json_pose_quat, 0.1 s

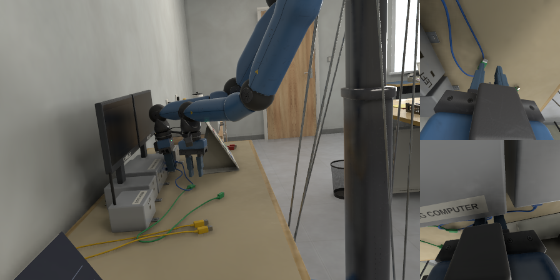R 546 -270 46, -12 -1 -99, 0 -100 1, 19. L 435 -135 56, -2 3 -100, -98 21 2, 26. Base. Camera 309 1036 411, 5 -98 -20, -100 -4 -9
{"right": {"position": [0.546, -0.270, 0.046], "rotation": [0.003, 0.998, 0.000, -0.060], "gripper": 0.019}, "left": {"position": [0.435, -0.135, 0.056], "rotation": [0.004, -0.626, 0.779, 0.017], "gripper": 0.026}, "base": [0.000, 0.000, 0.000]}

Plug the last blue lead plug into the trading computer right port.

{"right": {"position": [0.545, -0.270, 0.046], "rotation": [0.003, 0.998, -0.001, -0.061], "gripper": 0.000}, "left": {"position": [0.434, -0.135, 0.056]}}
